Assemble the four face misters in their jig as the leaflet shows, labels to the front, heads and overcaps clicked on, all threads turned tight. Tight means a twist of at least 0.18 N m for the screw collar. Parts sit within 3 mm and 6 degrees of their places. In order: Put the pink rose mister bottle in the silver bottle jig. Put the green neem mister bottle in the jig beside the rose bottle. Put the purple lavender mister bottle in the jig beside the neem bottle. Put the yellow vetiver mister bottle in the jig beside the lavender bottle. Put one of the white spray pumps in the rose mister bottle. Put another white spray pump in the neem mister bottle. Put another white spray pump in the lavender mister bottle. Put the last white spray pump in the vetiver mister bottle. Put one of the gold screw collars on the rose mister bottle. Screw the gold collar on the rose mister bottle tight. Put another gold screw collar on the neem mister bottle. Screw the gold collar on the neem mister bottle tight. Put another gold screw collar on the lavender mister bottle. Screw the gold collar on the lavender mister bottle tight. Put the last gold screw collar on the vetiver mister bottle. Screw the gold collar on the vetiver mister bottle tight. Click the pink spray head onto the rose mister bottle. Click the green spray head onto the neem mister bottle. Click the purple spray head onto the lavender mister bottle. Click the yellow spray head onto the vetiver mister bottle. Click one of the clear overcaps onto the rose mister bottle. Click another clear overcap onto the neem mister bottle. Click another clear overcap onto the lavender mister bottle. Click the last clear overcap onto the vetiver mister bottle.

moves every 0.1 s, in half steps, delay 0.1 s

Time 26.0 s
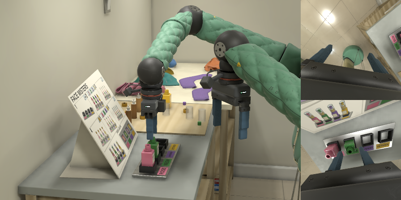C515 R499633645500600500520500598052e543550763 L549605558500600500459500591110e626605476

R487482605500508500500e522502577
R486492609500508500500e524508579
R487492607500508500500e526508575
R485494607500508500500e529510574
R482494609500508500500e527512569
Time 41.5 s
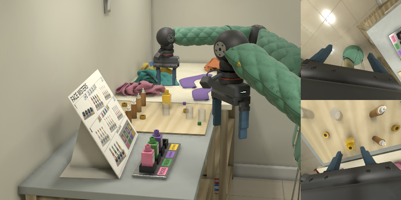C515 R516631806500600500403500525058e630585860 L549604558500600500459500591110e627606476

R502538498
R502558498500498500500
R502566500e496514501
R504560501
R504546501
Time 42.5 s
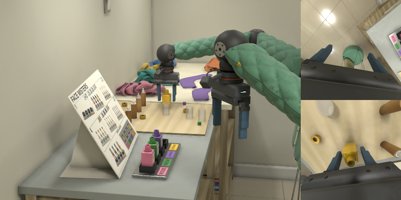C515 R516650805500600500403500524058e630590861 L549604558500600500459500591110e627606476

R502498500500500500460
R502498500500500500460
R502496500500500500460
hold
hold
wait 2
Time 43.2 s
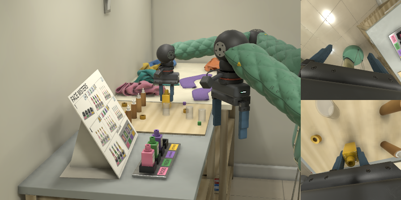C515 R516650805500600500403500524036e630590861 L549604558500600500459500591110e627606476

R502468500
R501440496
R500424478500508502500e483470491
R500426453500516500500
R496440424500524500500
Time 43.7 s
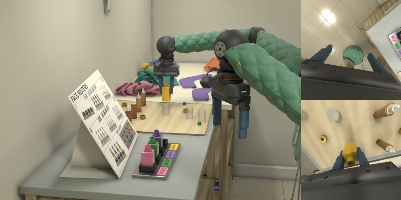C515 R516637801500600500404500529036e628585860 L550604558500600500459500591110e627606476

R495460406500528500500
R495476394500534500500e433474473
R495486394498536500500e432470469
R495490392498536500500e431470466
R497494396500536500500e429474464
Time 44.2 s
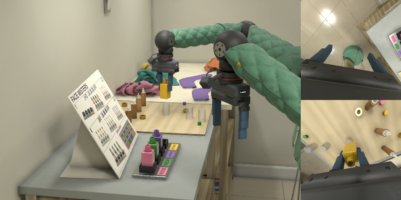C515 R514631774500600500417500556036e612577853 L549604558500600500459500591110e627606476

R495496394500536500500e426474459
R495498392500536500500e422476455
R495498394498536502500e425476451
R495496396498536502500e426474447
R497494396500536500500e424476443
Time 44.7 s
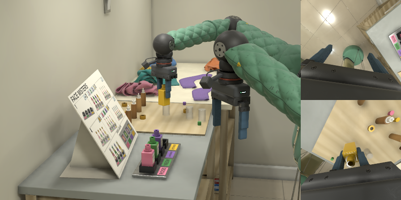C515 R512631746500600500440500580036e594570842 L549604558500600500459500591110e627606476

R497496396500536500500e423476437
R495496394498536500500e424476433
R495496396498536502500e426476429
R495496392500538502500e425476425
R497496394500536500500e428478421
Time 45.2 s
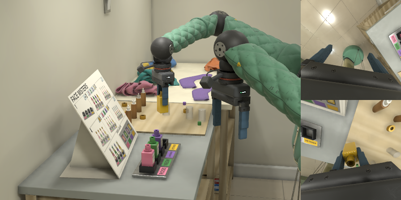C515 R509631718500600501470499595036e575563825 L549604558500600500459500591110e627606476

R497496396498536500500e432478418
R495496396498536502500e435480414
R495496396500536502500e438482411
R497500396500536500500e440484409
R497504404500534500500e445488412
